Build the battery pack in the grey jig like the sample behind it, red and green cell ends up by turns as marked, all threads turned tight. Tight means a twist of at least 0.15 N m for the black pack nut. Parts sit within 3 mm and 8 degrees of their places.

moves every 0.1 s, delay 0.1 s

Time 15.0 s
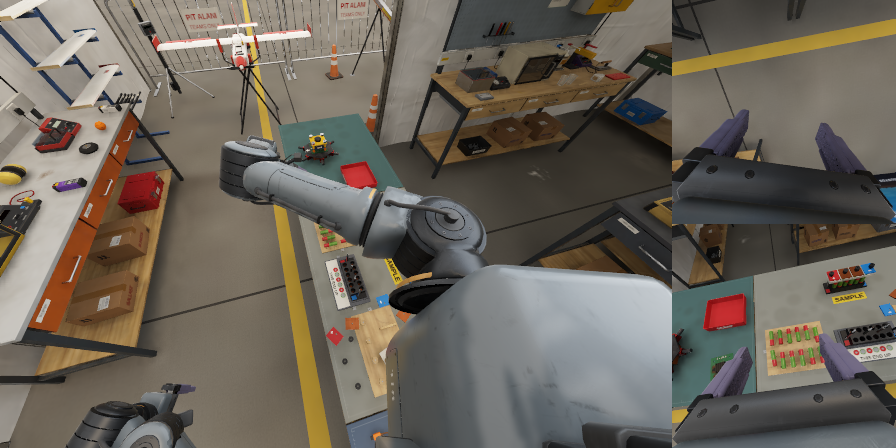C555 R478663410568571520528500404094e460573331 L407677232500600500492500400094e483641188 E415555

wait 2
R501501500 L500501500
R501505500e500504501 L500505500e500505500
R500510500e500510501 L500510500e500510500
R500514500e500514500 L501514500e500515500
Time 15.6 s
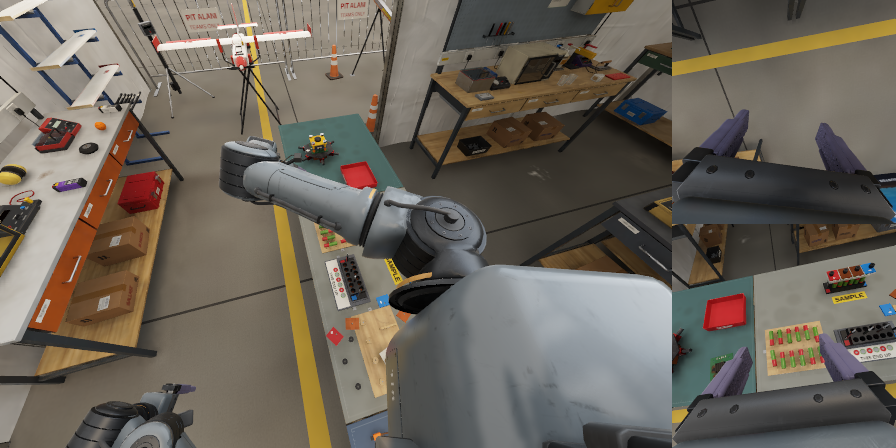C555 R478665410568571519528500404094e460575331 L407679232500600500492500400094e483643188 E415555

R500517500e500518500 L500517500e500518500
R500521500e500521501 L500522500e500520500
R500525500e501524502 L500526500e501521500
R500524500e501523502 L500524500e501521500
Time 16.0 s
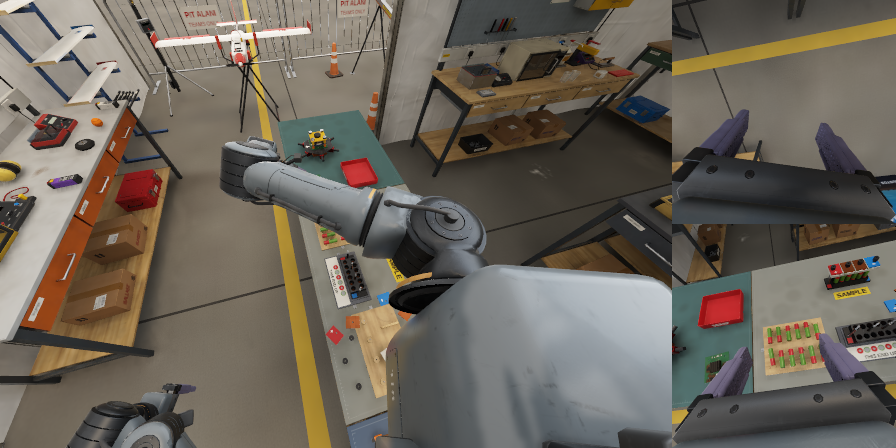C555 R480664407568571520528500404094e463573328 L410678230500600500493500400094e486641186 E415555

R500521500e500521501 L500521500e501521500
R500519500e500519500 L500519500e500520500
R500520500e500519500 L500519500e500520500
R500519500e500519500 L500519500e500520500
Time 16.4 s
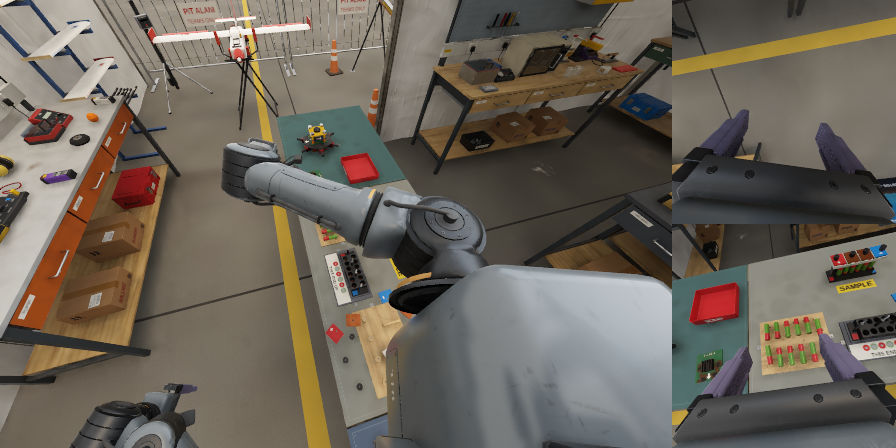C555 R478667410568571519527500404094e461577332 L407682233500600500492500400094e483645189 E415555

R500520500e500520501 L500520500e500520500
R500519500e500520500 L500519500e500520500
R500520500e500520501 L500520500e500520500
R500520500e500519500 L500520500e500520500
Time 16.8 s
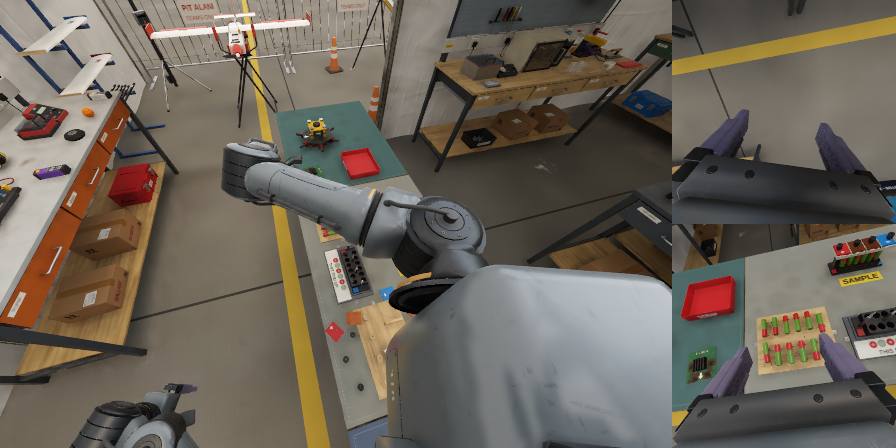C556 R478667409568571520528500404094e461577331 L408682232500600500492500400094e484645188 E415555

R500519500e500519500 L500519500e499520500
R500519500e500520500 L500519500e499520500
R500521500e500521501 L500520500e500520500
R500520500e500520500 L500520500e500520500
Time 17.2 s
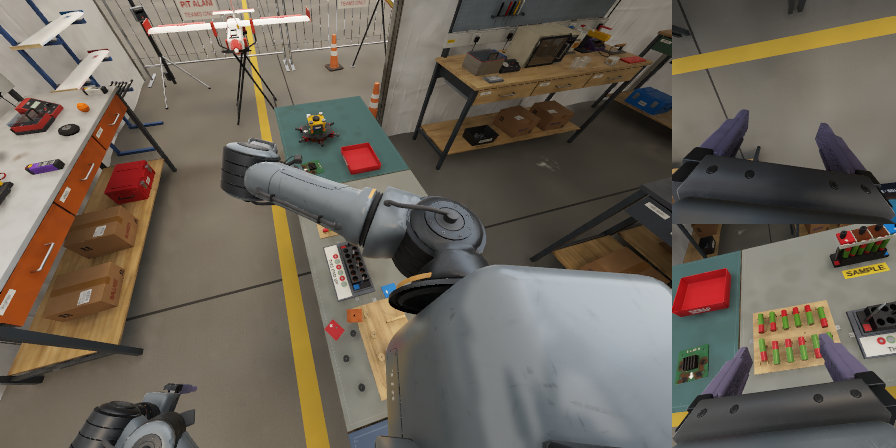C555 R475665410568571518526500403094e457575332 L401679234500600500490500400094e476643189 E415555

R500519500e500520500 L500520500e500520500
R500519500e500520500 L500519500e500520500
R500519500e500519500 L500519500e500520500
R500520500e500519501 L500520500e500520500
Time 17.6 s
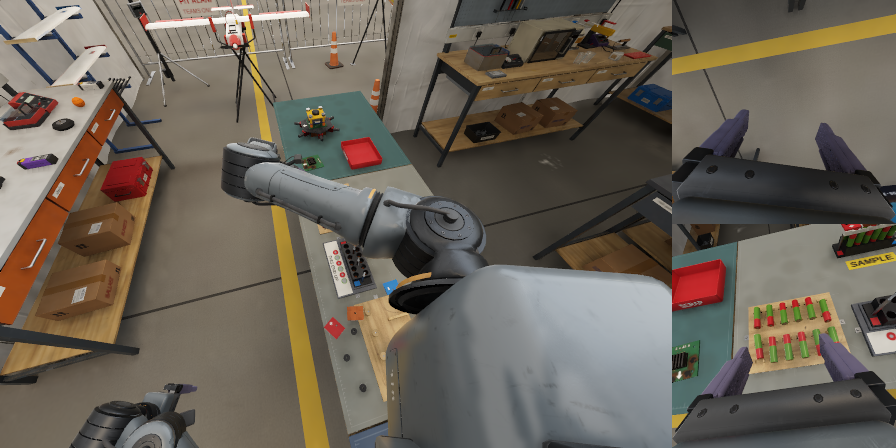C557 R476665406568571519528500404094e458574328 L405680229500600500492500400094e481642185 E415555

R500520500e500520501 L500520500e500520500
R500520500e500520500 L500520500e500520500
R500520500e500520500 L500520500e500520500
R500519500e500519500 L500519500e500520500
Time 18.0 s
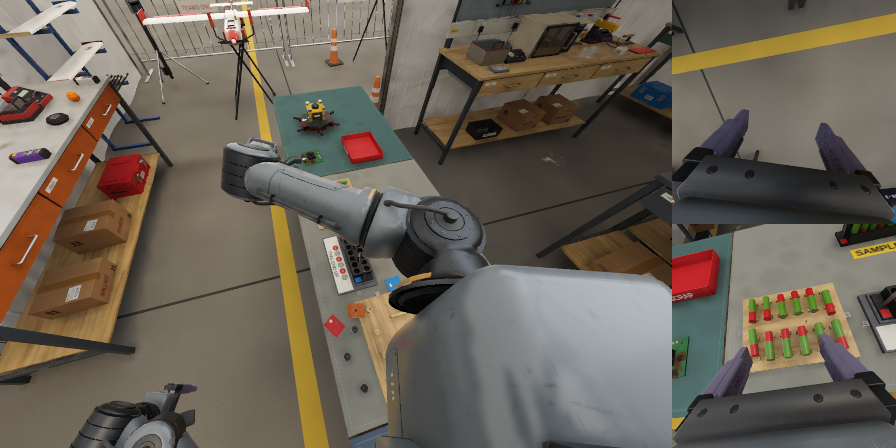C555 R478665406568571519527500404094e461575327 L407679229500600500492500400094e482643184 E415555

R500516500e500517499 L500516500e499519500
R500512500e499514499 L500512500e498517499
R500507500e500509499 L500507500e499511500
Le500504500
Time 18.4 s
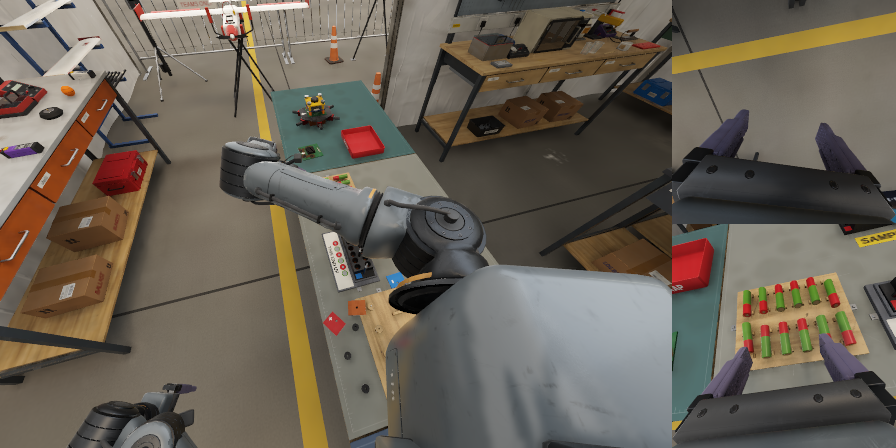C555 R479665409568571520528500404094e461574330 L409679231500600500493500400094e484643187 E415555

hold
hold
hold
R500507500500501500460
R500511500500501500460
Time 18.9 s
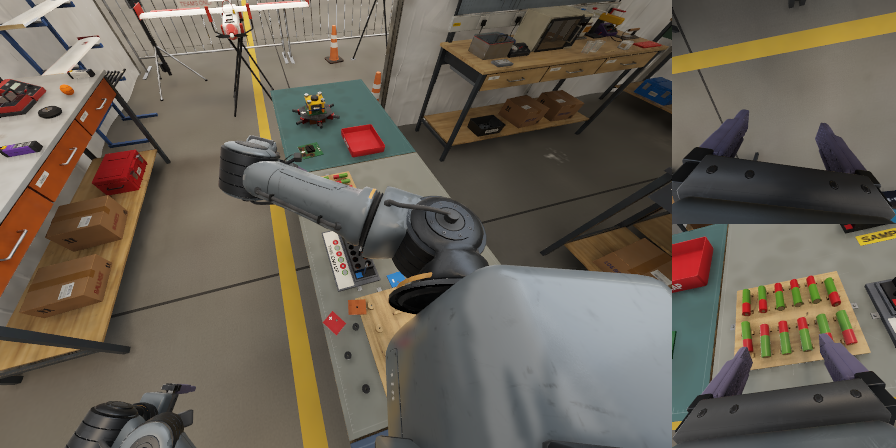C555 R479663409568571520528500404094e462573330 L409677232500600500492500400094e484641187 E415555

R501508500500500500460
R500504500
R499502500500500500460
R500501500500500500460
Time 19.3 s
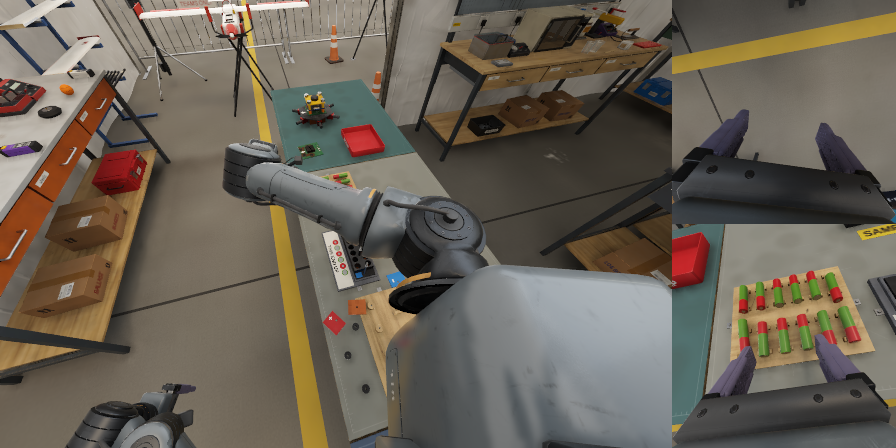C555 R479666409568571519527500404068e462575331 L409677231500600500492500400094e484641187 E415555

R500500500500500500465
hold
hold
hold
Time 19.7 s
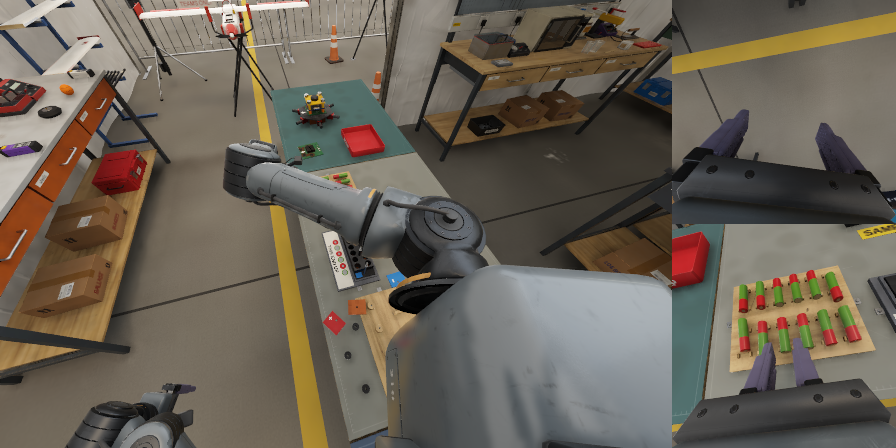C555 R479666409568571519527500404026e462575331 L409677232500600500492500400094e484641187 E415555

R505510501
R510520503
R511521503
R508516503501500500500
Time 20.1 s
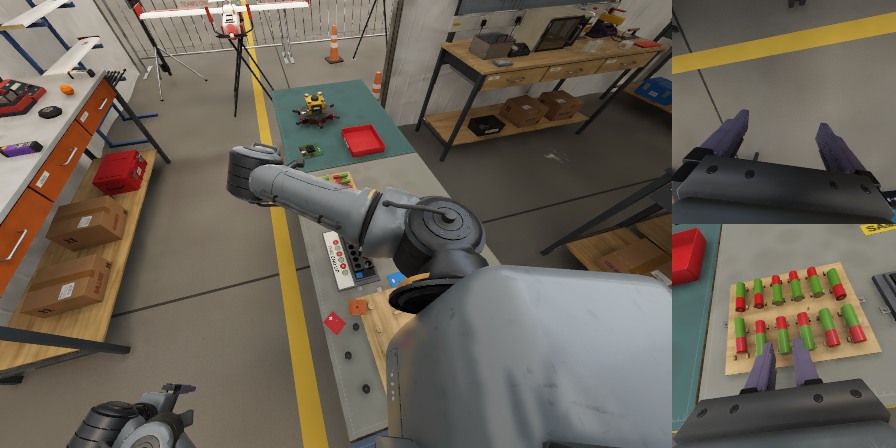C555 R482672410568571519527500404026e464579333 L409677231500600500492500400094e485641187 E415555

R504508502
R501503500
R500501500500500500474
hold
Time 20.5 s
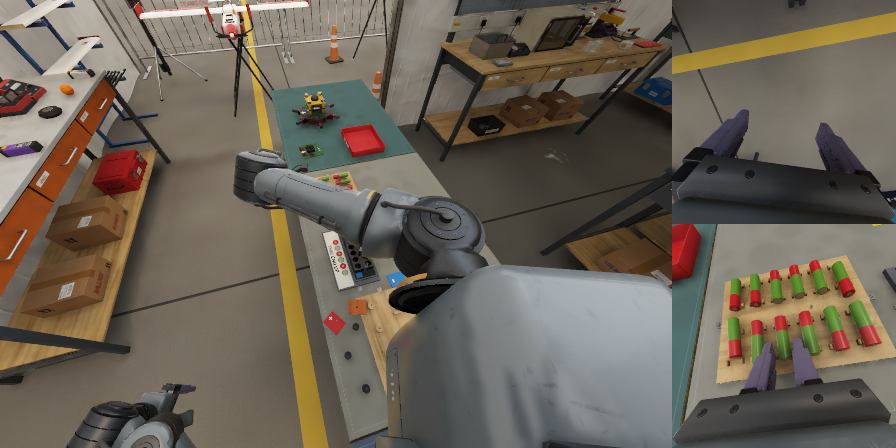C555 R483675411568570520527500404026e464581333 L409677232500600500492500400094e484641187 E415555

hold
hold
hold
hold
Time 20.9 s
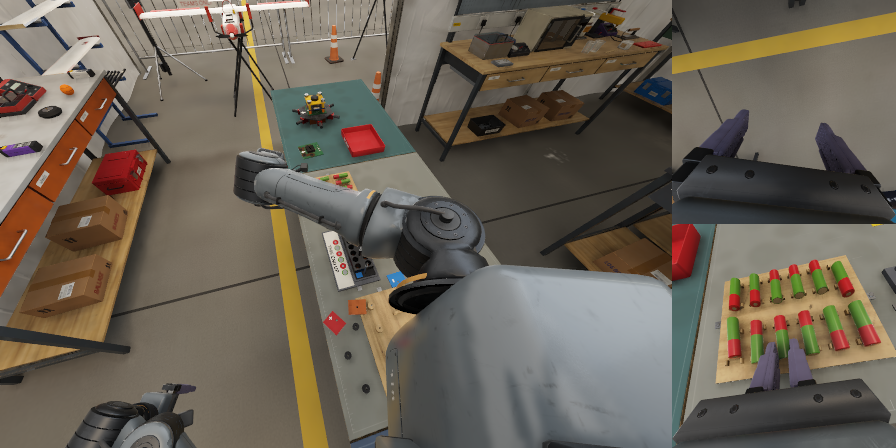C555 R483675410568570519527500404017e464581333 L409677232500600500492500400094e484641187 E415555

hold
hold
R501488500
R502474498499500501500
R505464491495499504500
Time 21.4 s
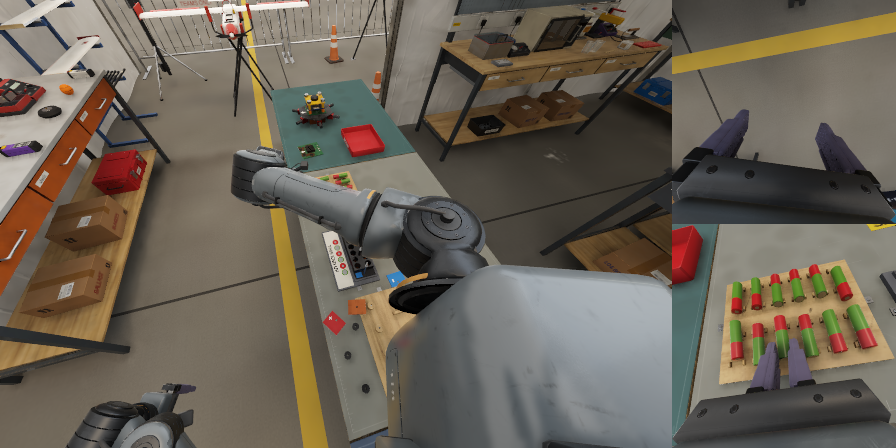C555 R483669410568571519527500404017e463576332 L409677231500600500492500400094e484641187 E415555

R510460483491497506500
R515463477488496509500
R517469473487496510500
R518473472486496510500
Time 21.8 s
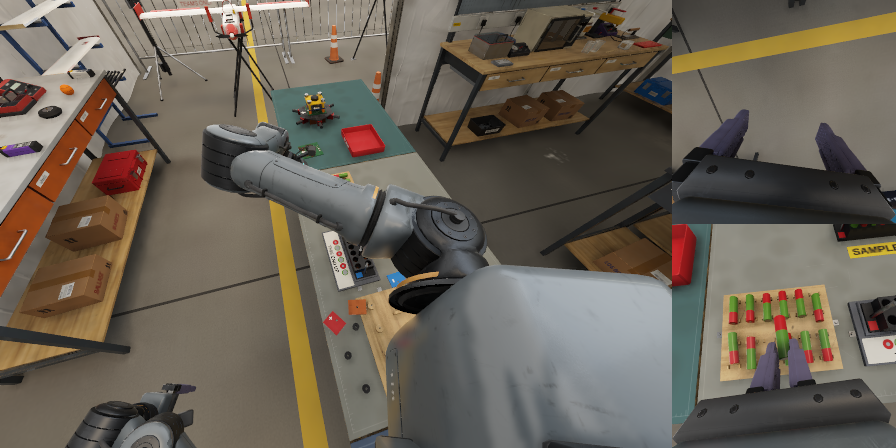C555 R489653401557582510533489406017e460558324 L409677232500600500492500400094e484641187 E415555

R517477472486496510500e503471493
R517481472486496511500
R517484471487495512500
R518486472487495512500
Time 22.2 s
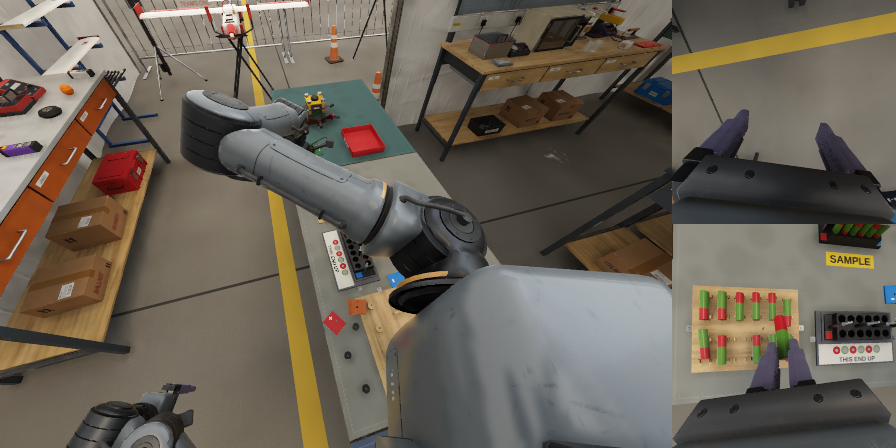C555 R497644388541591496543477413017e462546322 L409677232500600500492500400094e484641187 E415555

R518487472487495512500
R517489472488494512500
R516491472489494512500
R517493472488495513500
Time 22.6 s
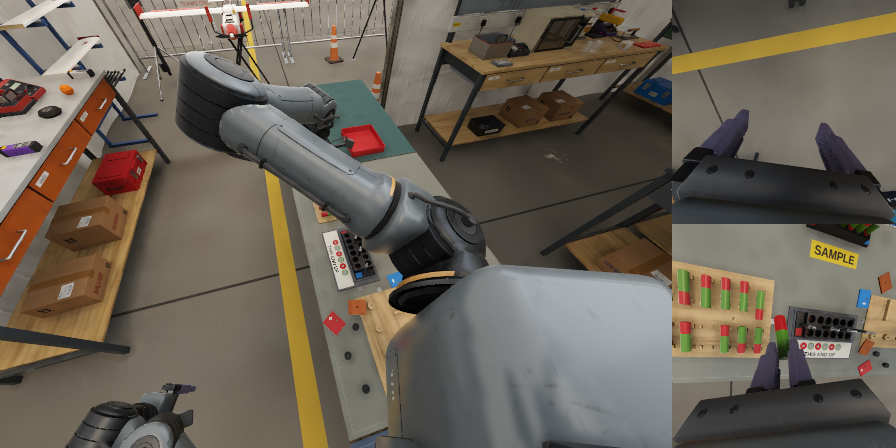C555 R504640375525595482556471422017e466537324 L409677231500600500492500400094e484641187 E415555

R518494472488495513500
R518495473489494513500
R517497472490494514500
R517499472490495514500
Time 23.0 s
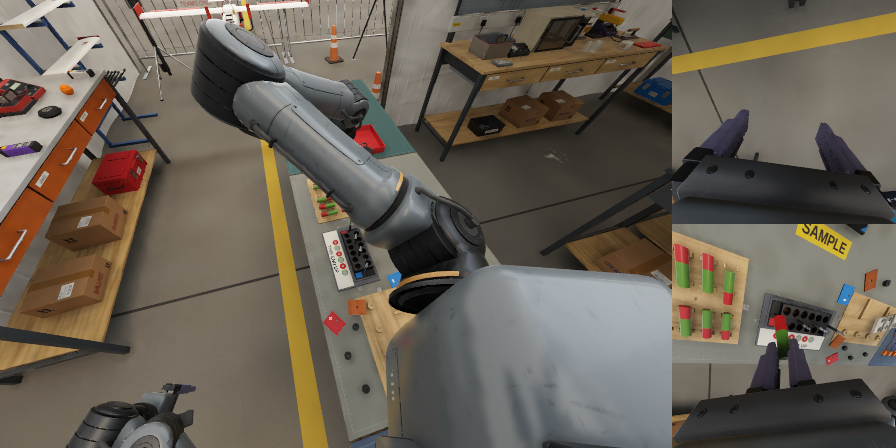C555 R512637363507594468568472432017e473533331 L409677231500600500492500400094e484641187 E415555

R517500472490495514500
R517502473491495514500e528491527
R517504472491495515500e531491529
R517507472491495515500e528503531
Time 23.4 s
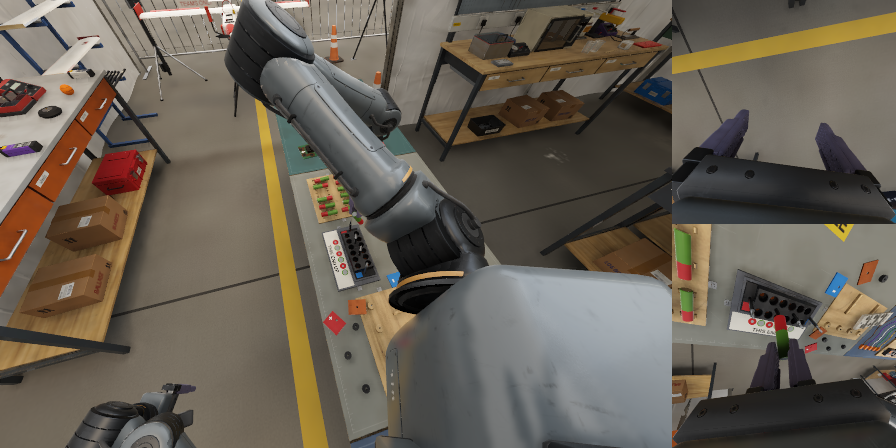C555 R519638352491589456577478440017e480531340 L409677232500600500492500400094e484641187 E415555

R517510473492495515500e531507532
R518514472492495515500e538509534
R517518472492495515500e537518535
R514523473493496514500
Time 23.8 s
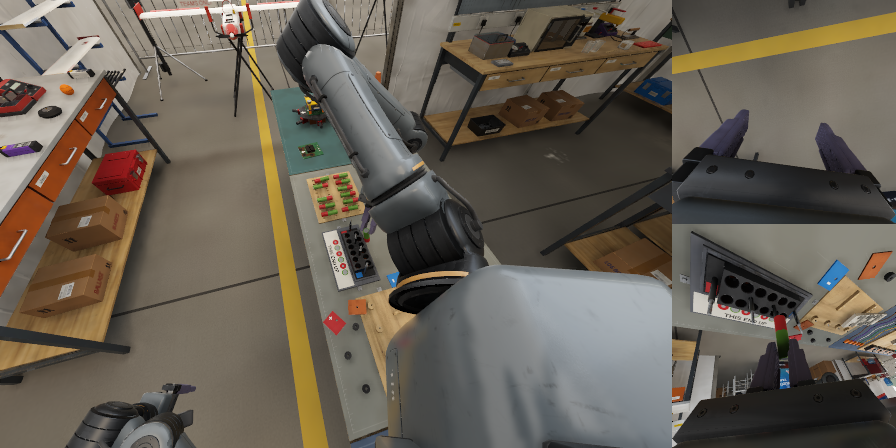C555 R527644338473577442586492449017e499535358 L409677232500600500492500400094e484641187 E415555

R510526475495497512500
R504524482497498507500
R499520489
R497512495
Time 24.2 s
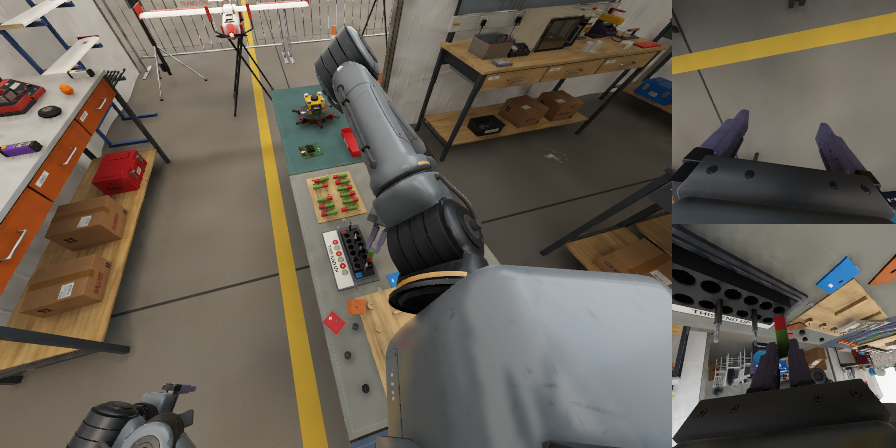C555 R530655330466570437588500452017e508546367 L409678232501600500492500400094e484641187 E415555

R498505498
R500502499
hold
hold
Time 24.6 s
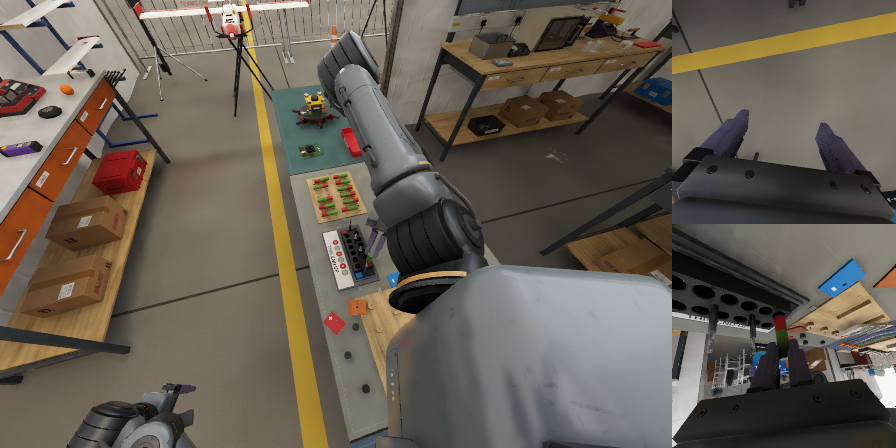C555 R529657329467571438588499453017e508546367 L409678232500600500492500400094e484641187 E415555

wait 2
R500502501
R500504502
R500506501
R500509500
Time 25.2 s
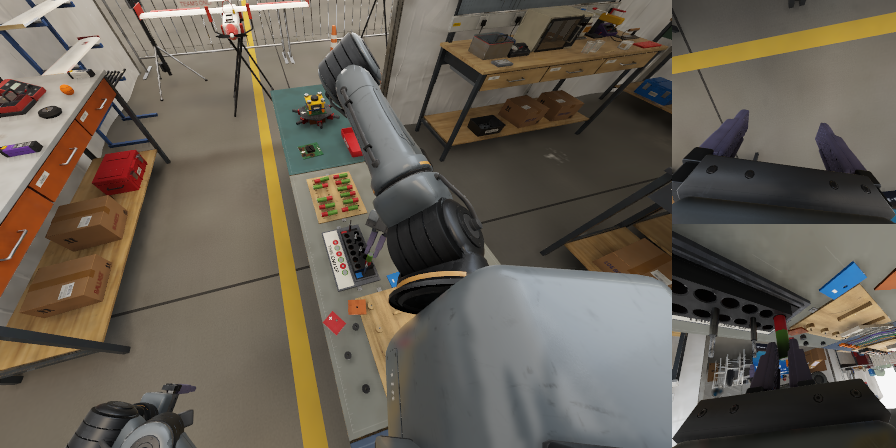C555 R529658330467571437588499452017e509547368 L409678232500600500492500400094e484641187 E415555

R500511500
R500511500
R500506500
hold
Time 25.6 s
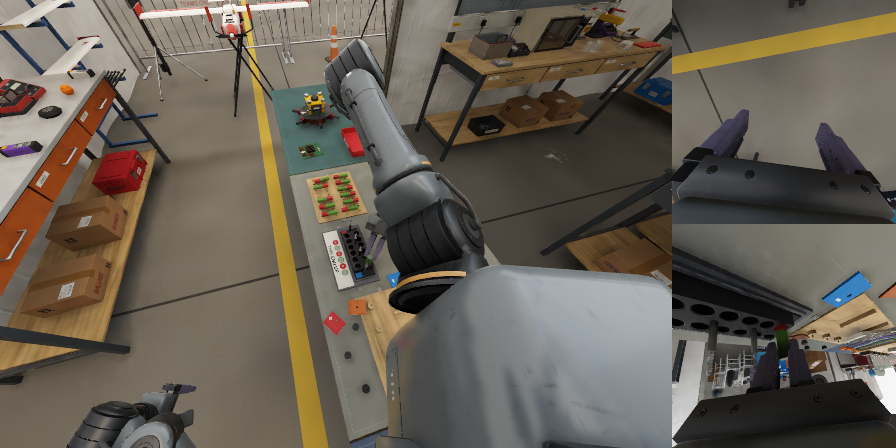C555 R529662330467571437588499452017e511550369 L409678232500600500492500400094e484641187 E415555

hold
R500500500500500499510
R500500500500500499505
R500500500500500500500
hold
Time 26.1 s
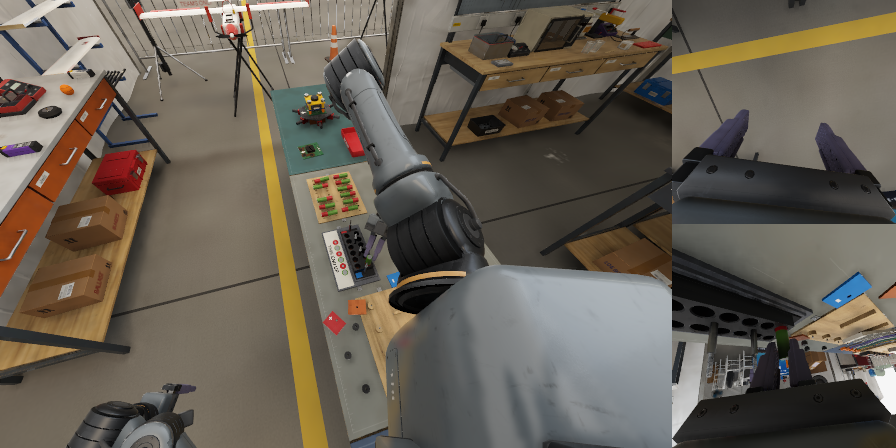C555 R529662330467571438588499452024e511549369 L409678232500600500492500400094e484641187 E415555

R502495504
R505485511
R503478520502501496500
R498477530504503490500
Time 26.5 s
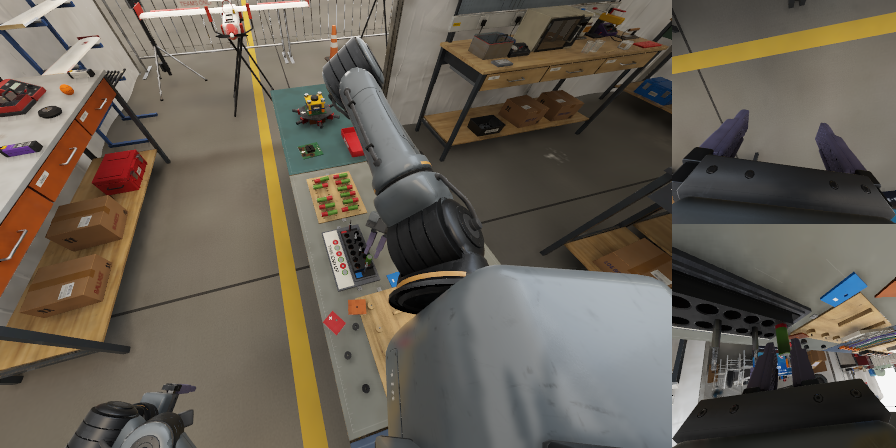C555 R531658333468572438588498452022e508546367 L409678232500600500492500400094e484641187 E415555

R493481534506504487505
R490488534507504485500
R489493533508504484500
R488495532508505484500
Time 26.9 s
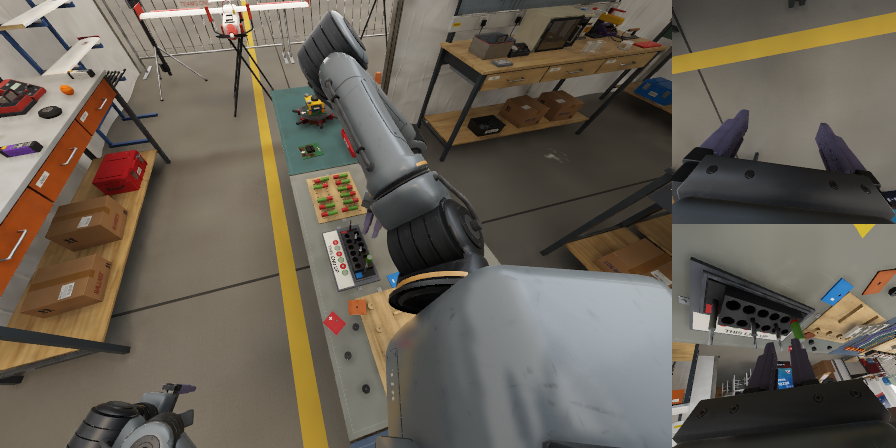C555 R527651348481583447583485447022e497536357 L409678232500600500492500400094e485641187 E415555

R489497533509505485500
R489499533509505485500
R489500532509505485500
R489501532509505485500
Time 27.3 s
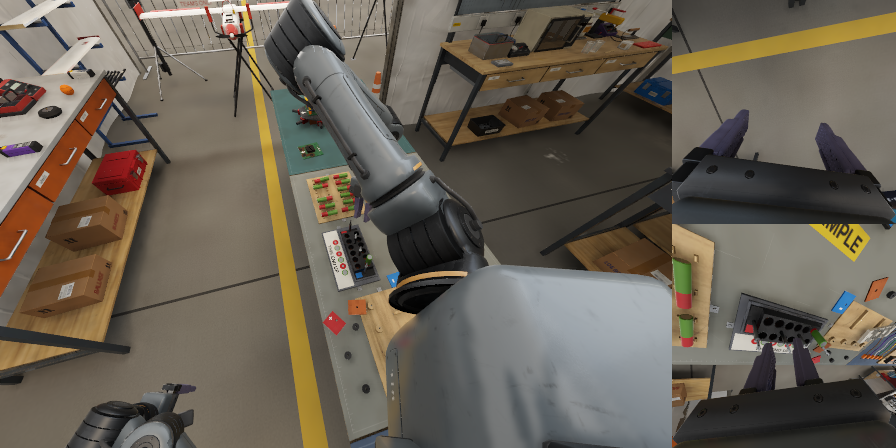C555 R523650361495591458575476439027e490532350 L409678232500600500492500400094e484641187 E415555

R489502533510506486500
R490503533511506486500
R490504533511505486500
R489504533511505486500
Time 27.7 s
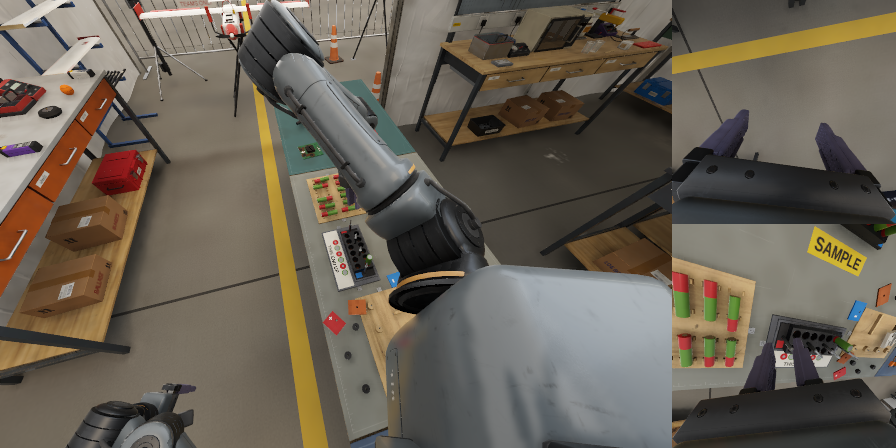C555 R518651377515595474562470427027e480534343 L409678232500600500492500400094e484641187 E415555

R489504533511506487500
R489506533512506487500
R489507533512505487500
R489507533512505488500
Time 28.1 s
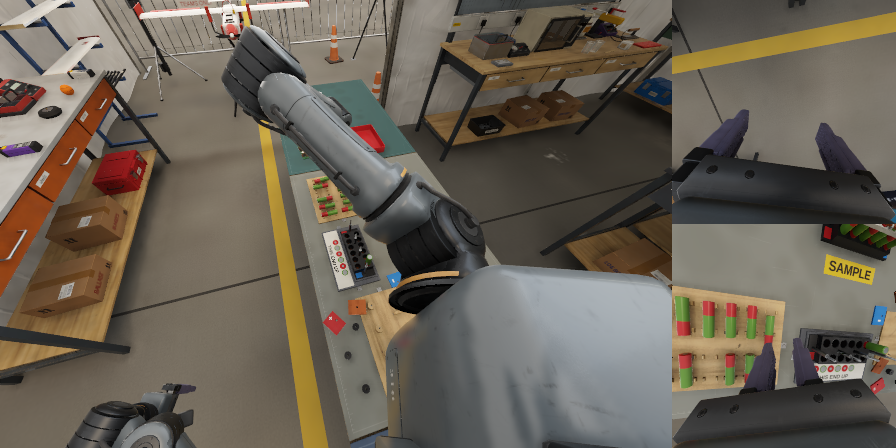C555 R513653392533594488549472417027e474541340 L409678232500600500492500400094e484641187 E415555

R489508533513505488500
R489510533513505488500
R489512533513505488500
R489513533514504489500
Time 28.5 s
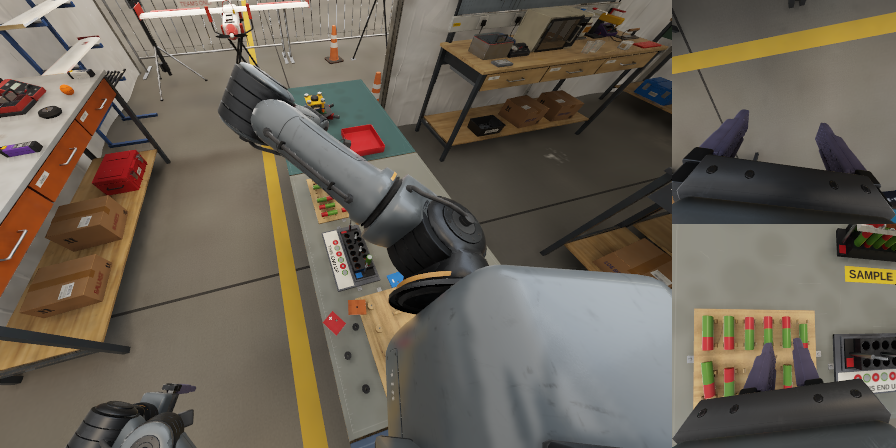C555 R507657406550587502537480409027e470553340 L409678231500600500492500400094e484641187 E415555

R489514532514504489500
R489516532514504489500
R491515528512503491500
R493511520509502494500
